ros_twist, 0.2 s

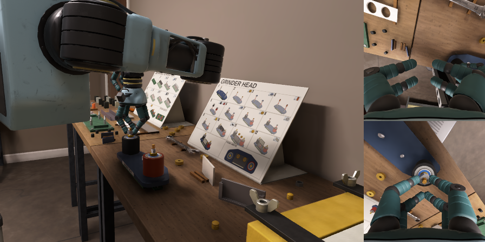R 354 106 111, 0 1 -100, -54 84 0, 13, tips 18 -14 131, 19 15 131, -19 5 128, -19 -5 128. L 423 261 205, 0 -1 -100, 2 -100 1, 24, tips 19 20 109, 19 -20 109, -19 -19 109, -19 20 109. Base. Camera -129 -654 334, 66 72 -21, 74 -67 3

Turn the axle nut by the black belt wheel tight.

right_twist: {linear: {x: 0.000, y: 0.000, z: 0.000}, angular: {x: 0.00, y: 0.00, z: 0.00}}
right_gripper: {position: 0.000}
right_thumb: {thumb_x: 0.000, thumb_y: 0.000, thumb_z: 0.000}
right_index: {index_x: 0.000, index_y: 0.000, index_z: 0.000}
right_middle: {middle_x: 0.000, middle_y: 0.000, middle_z: 0.000}
right_ring: {ring_x: 0.000, ring_y: 0.000, ring_z: 0.000}
left_twist: {linear: {x: 0.000, y: 0.000, z: 0.000}, angular: {x: 0.00, y: 0.00, z: 0.00}}
left_gripper: {position: 0.024}
left_thumb: {thumb_x: 0.000, thumb_y: 0.000, thumb_z: 0.000}
left_index: {index_x: 0.000, index_y: 0.000, index_z: 0.000}
left_middle: {middle_x: 0.000, middle_y: 0.000, middle_z: 0.000}
left_ring: {ring_x: 0.000, ring_y: 0.000, ring_z: 0.000}
cmd_vel: {linear: {x: 0.000, y: 0.000}, angular: {z: 0.00}}
